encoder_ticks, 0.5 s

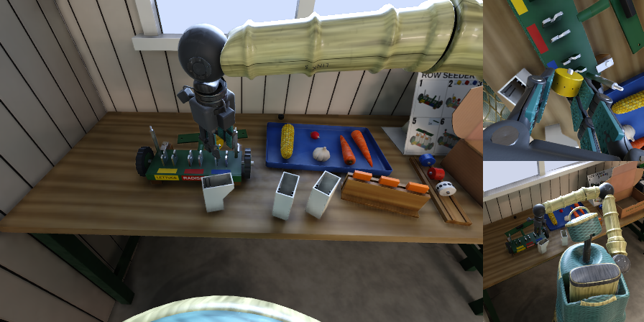R joints 117 6 90 111 103 82 37, 507 248 164, 22 8 -97, 90 -39 17, 35. Torso joints 419. Base. Camera 128 32 494, 69 28 -67, 38 -93 0
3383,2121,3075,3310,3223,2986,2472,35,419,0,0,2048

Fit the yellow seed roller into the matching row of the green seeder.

3365,1964,3078,3176,3158,2982,2101,27,420,0,0,2048
